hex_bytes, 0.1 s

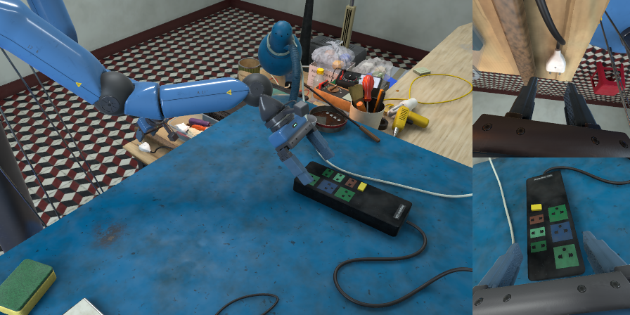R 192 614 748, 64 64 -43, -59 5 -81, 94. L -309 856 1210, -40 82 42, -72 0 -69, 43. Camera 928, 1 62 78, 100 -1 0

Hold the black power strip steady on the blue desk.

7E48038188077F78090008008008008008008008A9
